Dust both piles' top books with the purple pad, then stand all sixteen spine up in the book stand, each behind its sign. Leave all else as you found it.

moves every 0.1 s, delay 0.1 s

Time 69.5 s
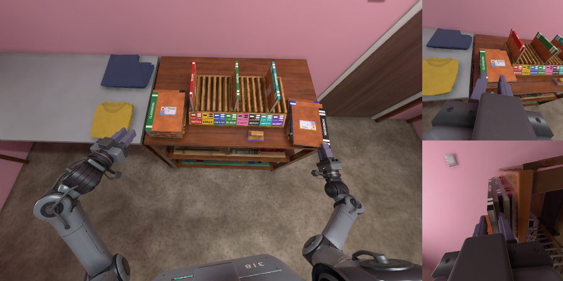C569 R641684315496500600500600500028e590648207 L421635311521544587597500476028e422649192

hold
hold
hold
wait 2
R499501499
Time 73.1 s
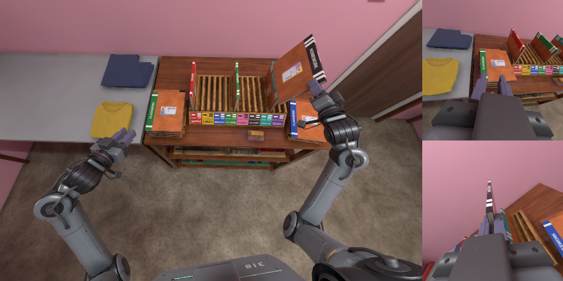C569 R592613352494515599585553497012e576651225 L421635311521544587597500476028e422649192

R460496528494498485500
R461499528494498484500
R464505528494498484500
R468511528495498484500
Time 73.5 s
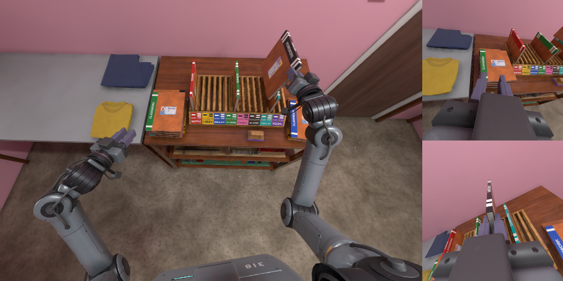C569 R574613365496529596595530494012e575648237 L421635311521544587597500476028e422649192

R475522527496497483500
R481531526496497484500
R491532520497498488500
R498527513500499492500
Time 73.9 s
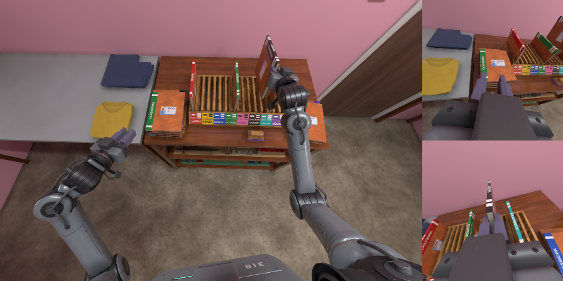C569 R564624376501537593600505496012e582644246 L421635311521544587597500476028e422649192

R502516506501500496500
hold
R500499501
hold
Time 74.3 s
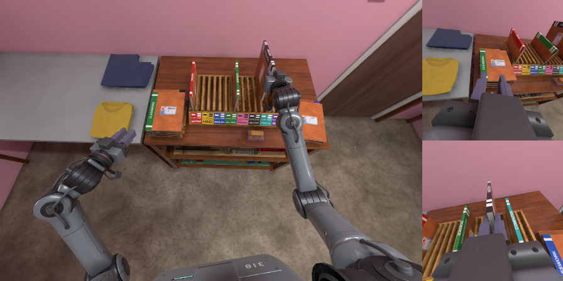C569 R564630379503538592600500497012e585643247 L421635311522544587597500476028e422649193

R500500500502500500500
R501508498503500500500
R500517495505500500500
R499522487509500500500
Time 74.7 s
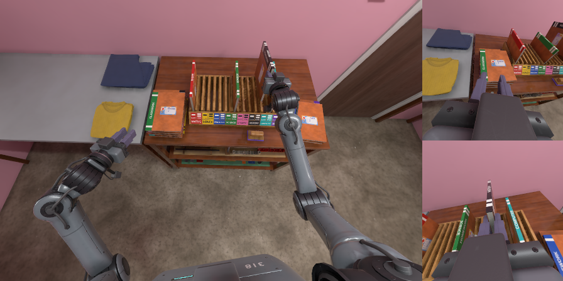C569 R564632378503536593600500497012e585643246 L421635311522544587597500476028e422649192

R499525478514500500500
R500527474516500499500
R500527474515500499500
R499518476509500500500
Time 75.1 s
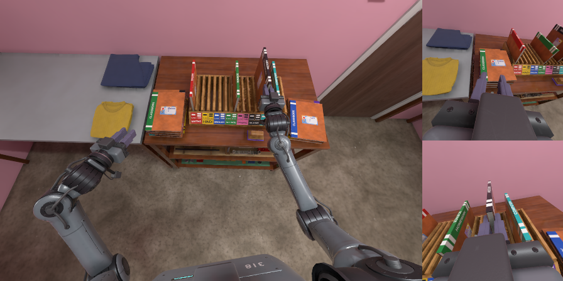C569 R564642370503518598600500497012e588647231 L421635311522544587597500476028e422649193

R499510479504500500500
R500512490500500500500
R500520502498500500500
R500528508495500500500
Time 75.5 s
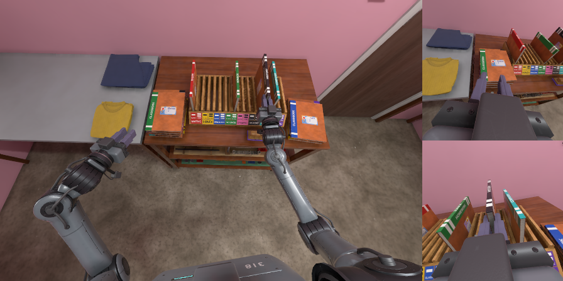C569 R564649362503509600600500497012e588648222 L421635311522544587597500476028e422649192

R500528510495500500500
R500516508
hold
hold
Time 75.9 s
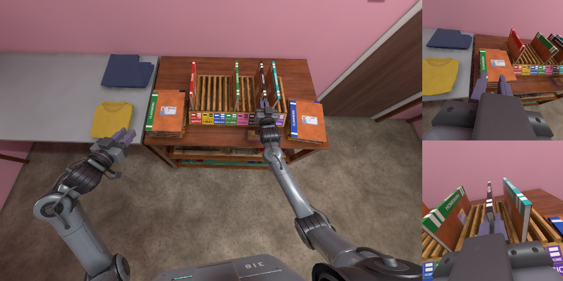C569 R563660365503516599600500497012e586649225 L421635311521544587597500476028e422649192

hold
R500501500
R500501500500500500516
hold
R500501499
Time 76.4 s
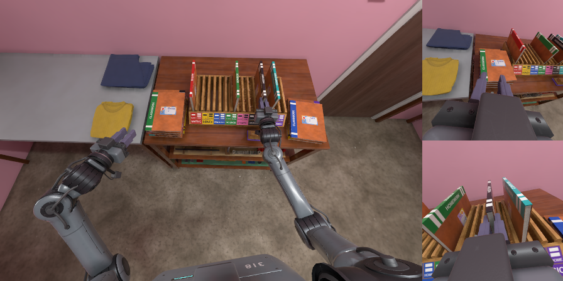C569 R563660365503516599600500497012e586649225 L421635311522544587597500476028e422649192

R500501498
hold
R500499498
R500499498
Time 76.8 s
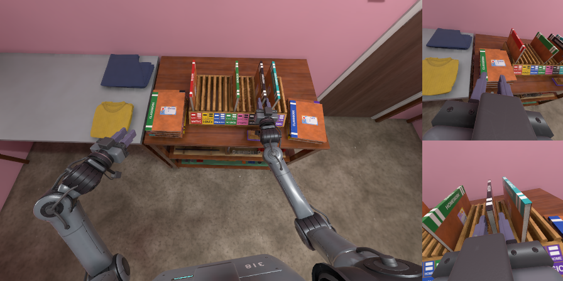C569 R563660365503516599600500497028e586649224 L421635311522544587597500476028e422649192

R500499496
R500499494
R500498490
R500498486
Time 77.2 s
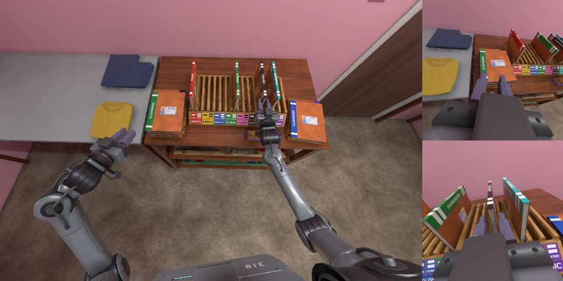C569 R563660363503516599600500497028e586649223 L421635311522544587597500476028e422649192

R501497474499500497500
R501494461498500492500
R502495462497499488500
R504497472496499485500
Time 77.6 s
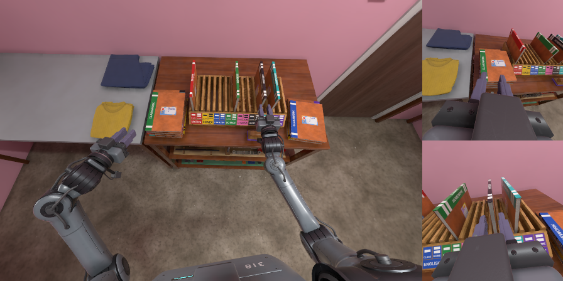C569 R564658352504517598600494497028e590648213 L421635311522544587597500476028e422649192

R505497481496500483500e512495489
R505498484496500483500
R506500484495500483500
R509500485495500483500
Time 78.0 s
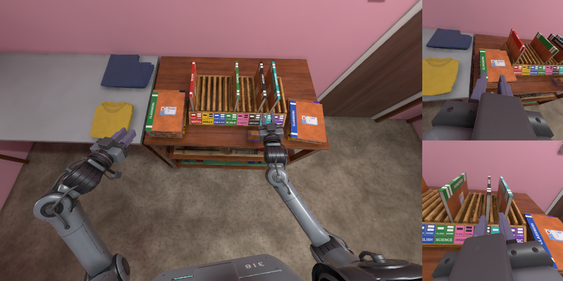C569 R566657341508522597595470499028e595646206 L421635311522544587597500476028e422649192

R513501488495500483500
R517502491495499482500
R522504494495498483500
R527506496495498483500
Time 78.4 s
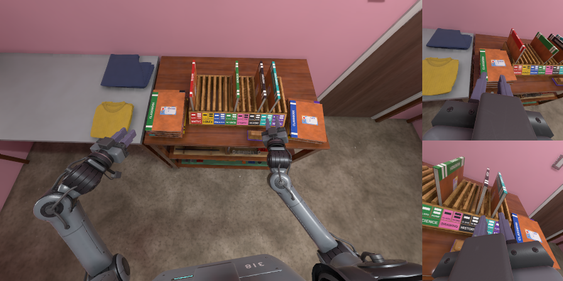C569 R570657336513526596586449502028e600644203 L421635311522544587597500476028e422649192

R531508498495498483500
R534509499495498484500
R538510502495497484500
R542511504494497483500
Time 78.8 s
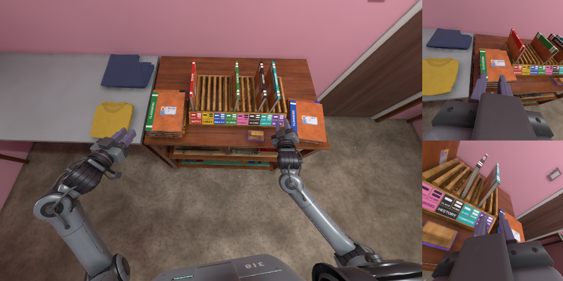C569 R583660334518529594569428509028e610638203 L421635311522544587597500476028e422649192

R546512506494497484500
R548513508494497484500
R549514508493496484500e527476510
R549515508493496484500e524476511
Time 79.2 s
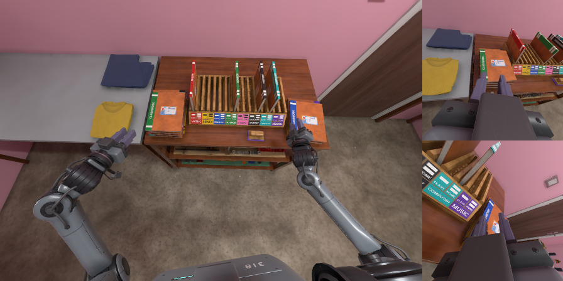C569 R602665337521533592549415519028e622629205 L421635311522544587597500476028e422649192

R549515509494497484500e518481512
R545516509494497485500
R532518509495497487500
R518521508496498489500
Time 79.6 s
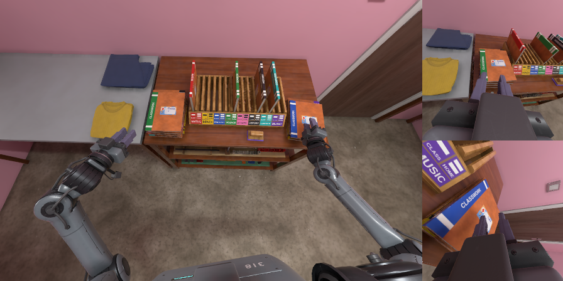C569 R626673341525536590522408531028e631621210 L421636311522544587597500476028e422649192

R507520506497499493500
R501515503499500497500
R500508500
hold
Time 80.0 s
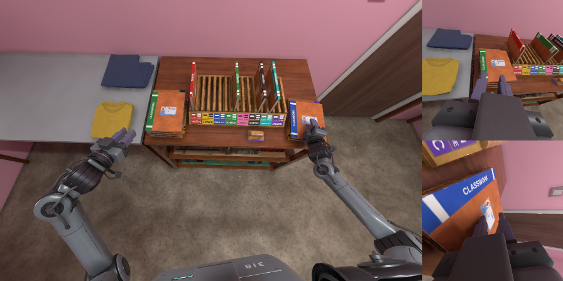C569 R631680344527537589511407535028e629623214 L421635311521544587597500476028e422649192

R500504499499500500500
hold
hold
R499504493
R498504486
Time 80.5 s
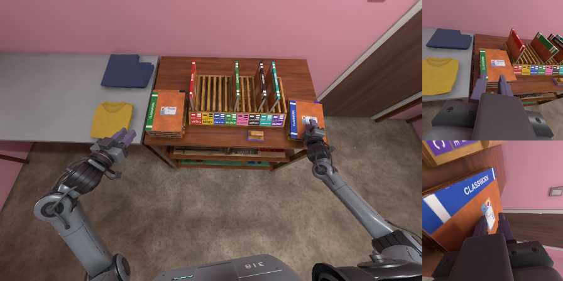C569 R631681344527536589511407534027e628624214 L421635311522544587597500476028e422649192

R496505479
R496504477
R496497481
R496490486
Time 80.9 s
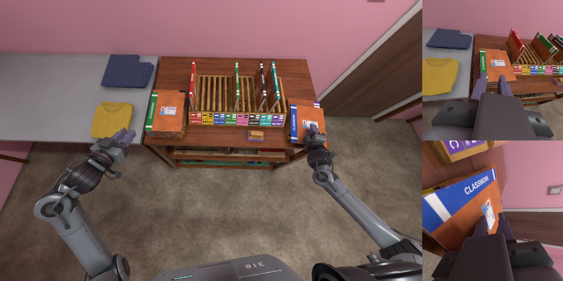C569 R630681337527536589511407534027e630622209 L421635311522544587597500476028e422649192

R491488484501500500500
R484494477503500499500
R478501470504500499500
R477502469505500499500
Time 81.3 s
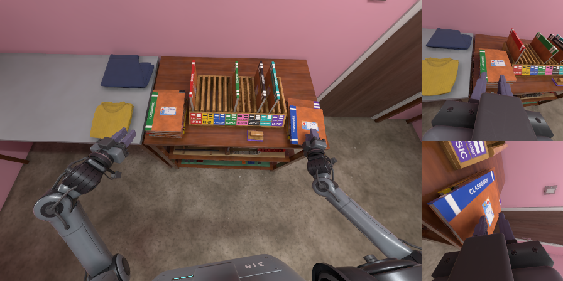C569 R626677329527535590510406533028e632619203 L421635311522544587597500476028e422649192

R478500470505500499500
R479500471505500498500
R483509476509500497500
R486520483514500496500
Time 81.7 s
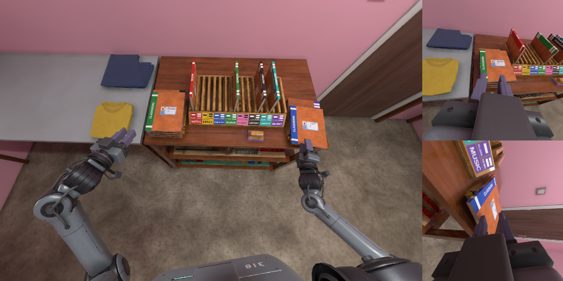C569 R615678314528526592507403525028e627621194 L421635311522544587597500476028e422649192

R491523494517501495500
R497521504517500495500
R501513515512500496500
R504504523
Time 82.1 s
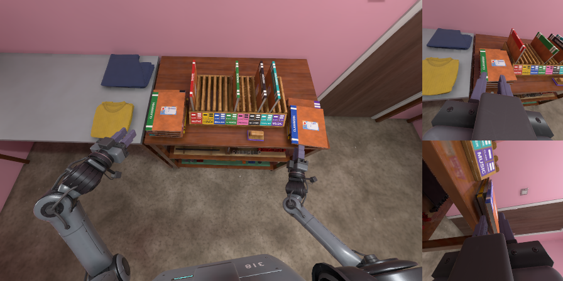C569 R612688313529502596501400502028e613635194 L421635311521544587597500476028e422649192

R504500522
R503500516
R501501507
R500500502
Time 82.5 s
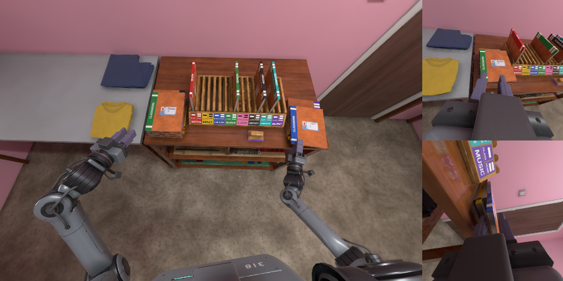C569 R614688321530499595500400499028e609639201 L421635311521544587597500476028e422649192

hold
hold
R500500500500500500472
hold
hold
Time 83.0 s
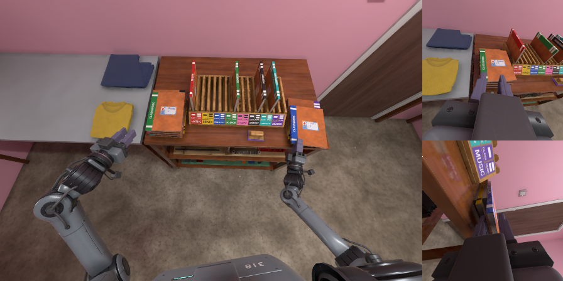C569 R614688321530500595500400500028e609639201 L421635311522544587597500476028e422649192

hold
hold
hold
hold
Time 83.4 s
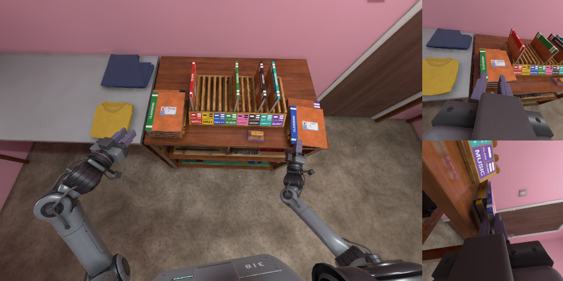C569 R614688321530500595500400500012e609639201 L421635311522544587597500476028e422649192

R499492500
R498481501500499501500
R492467505502499505500
R484457510504498509500
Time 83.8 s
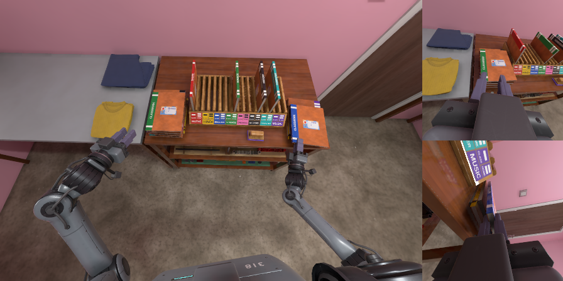C569 R613684321529502596502400501012e612637200 L421635311521544587597500476028e422649192

R477452514505498512500e512492500
R475452515505497513500
R475453514505497513500
R476453514505498513500
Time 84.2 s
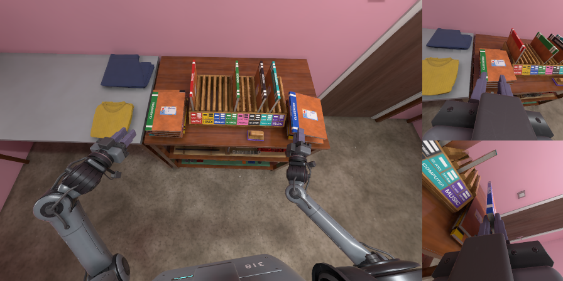C569 R602662327526504597523403498012e617632199 L421635311522544587597500476028e422649192

R474454514505498513500
R473454515505497513500
R472455516505497514500
R470457517504498514500
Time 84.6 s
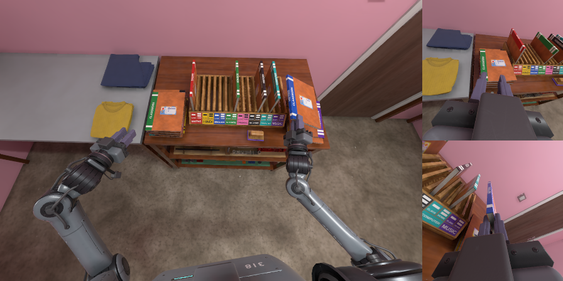C569 R592645332522505597541409495012e617633202 L421635311521544587597500476028e422649193

R467460518503499514500
R464462519503499515500e474518528
R463465520503499515500
R462467520502499514500
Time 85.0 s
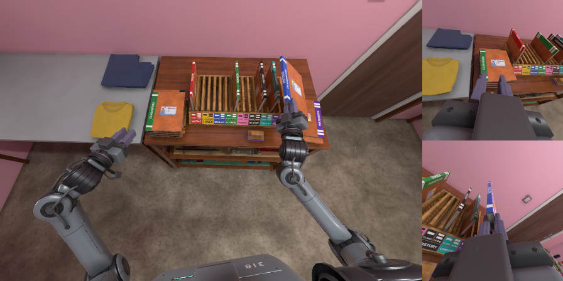C569 R576626341519508598564423494012e608641212 L421635311521544587597500476028e422649192

R460469520501499514500
R459471521502499515500
R458475523501500515500
R457477523500500514500
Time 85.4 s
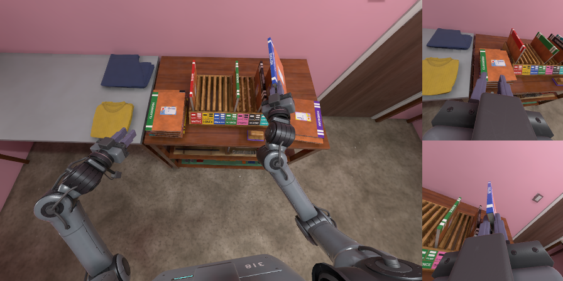C569 R560615349516512598578438495012e587648228 L421635311521544587597500476028e422649192

R455478523500499514500
R455480522500499515500
R455482523500500515500
R454485524499500515500
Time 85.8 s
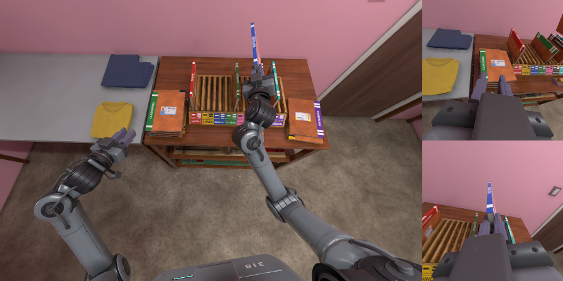C569 R541606359512518598590458496012e563646245 L421635311521544587597500476028e422649192

R453491525498500515500
R454499525497500516500
R459514524497500515500e471486510
R465529522497500514500e490492507
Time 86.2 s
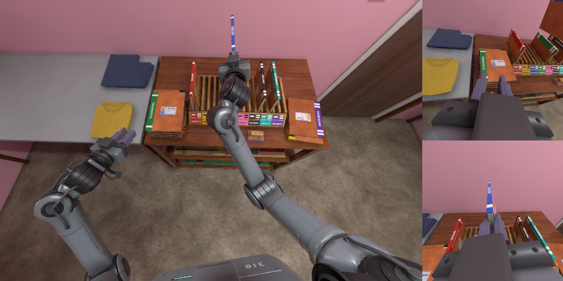C569 R518603371507526596599484498012e542637256 L421635311521544587597500476028e422649192

R477542518497501511500e501500501
R488548514497501507500
R494546508498500504500
R498537505499500503500
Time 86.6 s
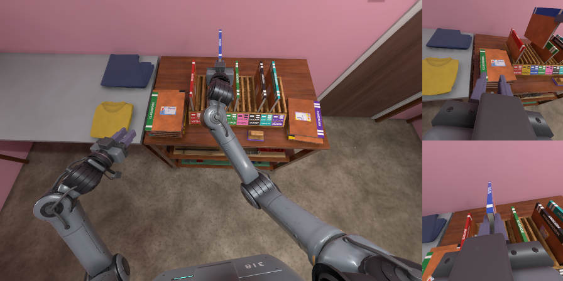C569 R508621379503533594600498497012e539636256 L421635311521544587597500476028e422649192

R501523503
R502508501500500500500
hold
hold
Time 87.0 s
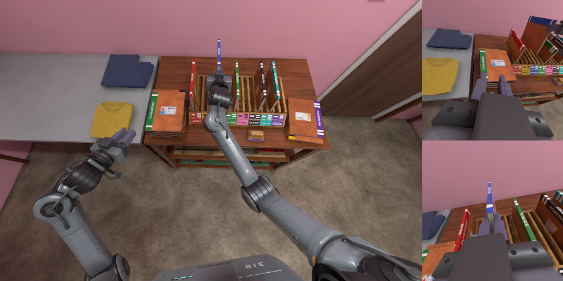C569 R508629380503535594600500497012e539638254 L421635311522544587597500476028e422649193

hold
hold
hold
R500498501
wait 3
R500508498502500500500
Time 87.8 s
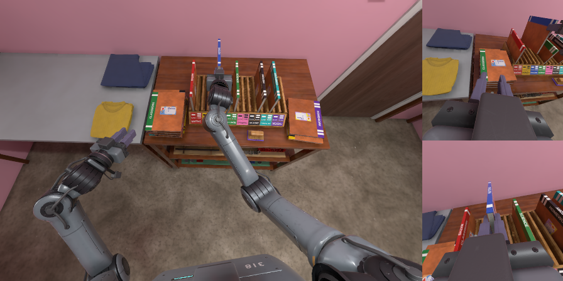C569 R508629380503535594600500497012e539638254 L421635311522544587597500476028e422649193

R500518495505500500500
R500524486509500500500
R500525478513500500500
R500527475515500499500
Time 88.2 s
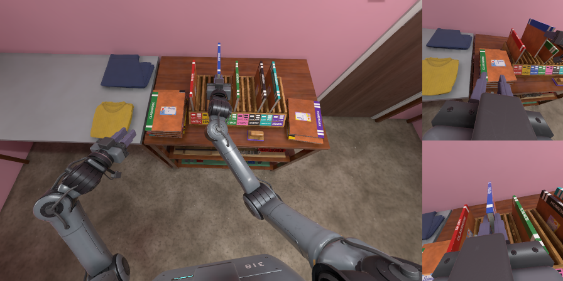C569 R508635377503528596600500497012e542641248 L421635311522544587597500476028e422649192

R499526475515500499500
R499518475510500500500
R499510478504500500500
R499512490500500500500
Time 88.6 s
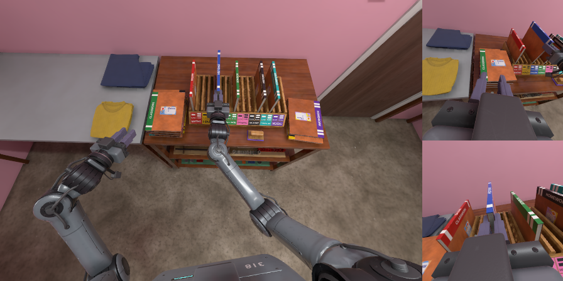C569 R508646366503508600600500497012e548648235 L421635311522544587597500476028e421649193

R500521502498500500500
R501528509495500500500
R501527511495500500500
R500516508
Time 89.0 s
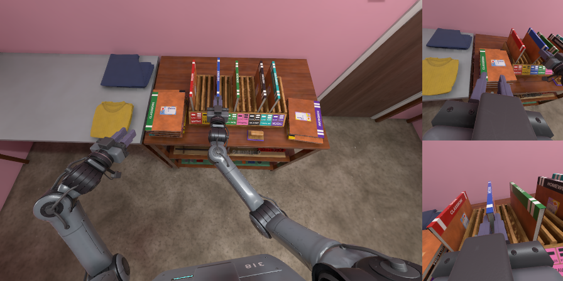C569 R508655365503512599600500497012e548648234 L421635311521544587597500476028e422649193

hold
hold
hold
R500501499500500500516
hold
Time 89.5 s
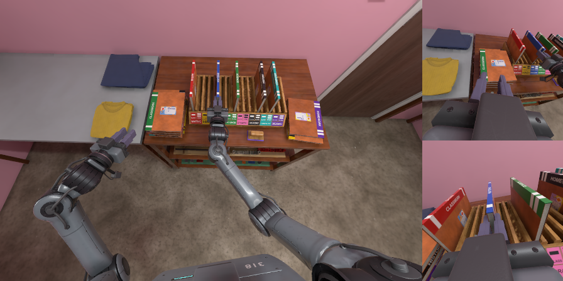C569 R508659367503514599600500497012e547647235 L421635311522544587597500476028e422649192

R500500498
R500500498
R500500498
R500499497
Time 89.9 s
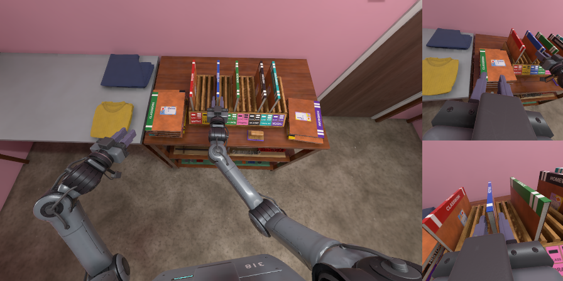C569 R508659366503515599600500497028e547647235 L421635311522544587597500476028e422649192

R500499495
R500499493
R500499490
R500498485
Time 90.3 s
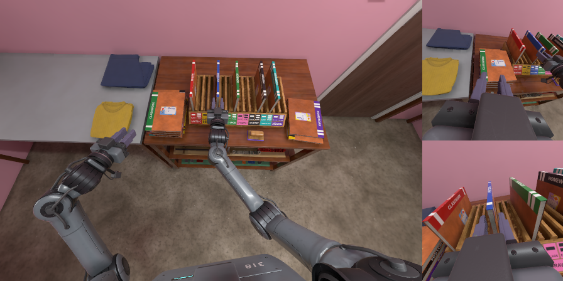C569 R508659364503514599600500497028e547648233 L421635311522544587597500476028e422649192

R505496474499501502500e509505479
R514494467498502504500
R528494474497504507500
R541495486495505511500
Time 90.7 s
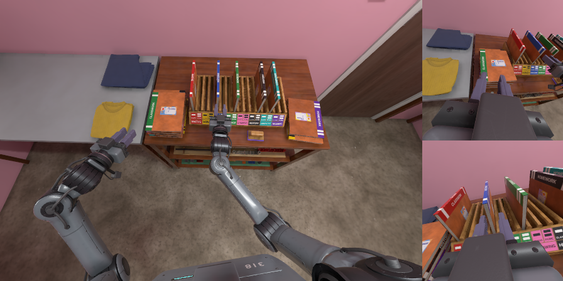C569 R512657352504517598600504495028e551650224 L421635311522544587597500476028e422649192

R548495495494506513500
R551495499494507514500
R552495499494507514500
R552496498494506514500
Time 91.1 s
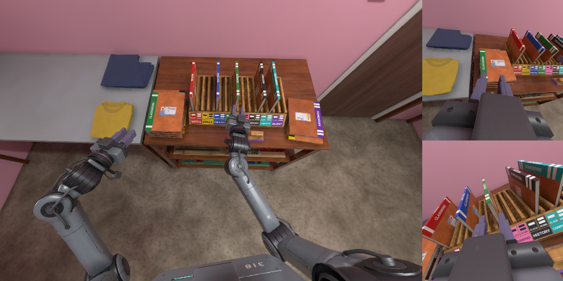C569 R533655350509527596596523484028e558652216 L421635311522544587597500476028e422649192

R552496498494506514500
R552497498493507515500
R551499498494507515500
R551501498495506515500
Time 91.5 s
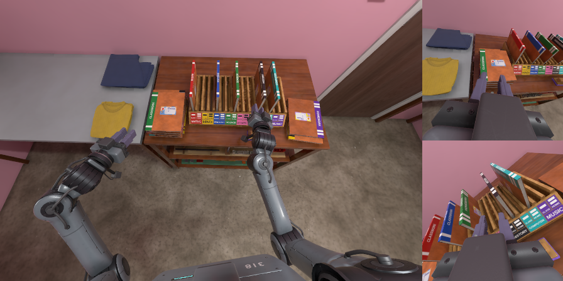C569 R556653349511539592586542472028e565652213 L421635311522544587597500476028e422649192

R552503497496506515500
R551504497497506516500
R550508497498506517500
R549511497499506517500e506500502
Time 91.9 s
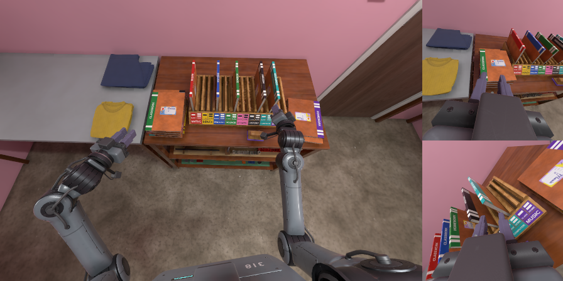C569 R579655348509546588571559462028e570652211 L421635311522544587597500476028e422649192

R547514496501506517500e507500504
R545517496502506517500
R542519496503505517500
R541522497504505516500
